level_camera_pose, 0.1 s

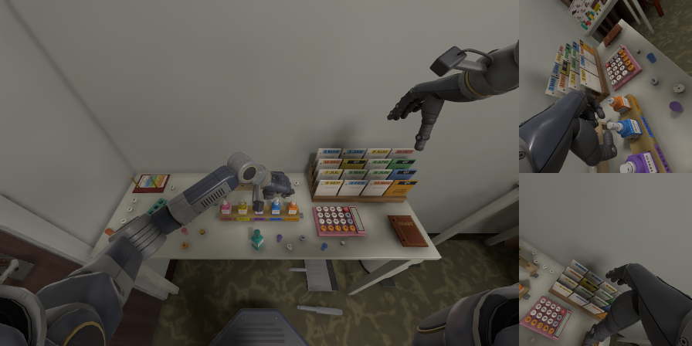R 342 260 371, 0 100 0, 0 0 100, 96, tips 15 -12 123, 21 106 124, 4 106 125, -13 107 122, -28 104 102. L 63 570 394, -3 98 21, -99 0 -15, 14, tips 17 -27 106, 18 -67 107, 6 -44 74, -10 -40 65, -21 -39 59. Base. Head 0 48. Camera 694, 0 74 67, 100 0 0
R585565343500600500500500600096t500500500i500500500m500500500r500500500l500500500 L516643349497598521401500485014t500500500i500500500m500500500r500500500l500500500 B500500500 E500500

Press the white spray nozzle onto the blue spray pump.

L517643349496598518401499485014i500499500
